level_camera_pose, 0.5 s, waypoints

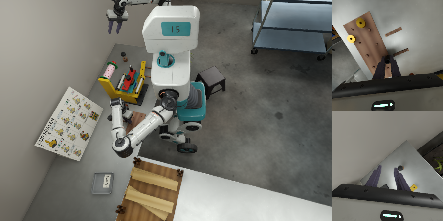R -463 898 1123, -50 87 4, 78 43 45, 46. L -374 1173 531, -1 100 0, -86 0 50, 17. Base. Camera 1209, -8 89 46, 100 9 0
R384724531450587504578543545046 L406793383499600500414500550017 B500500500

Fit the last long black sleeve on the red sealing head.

L406785384499600500414500550000
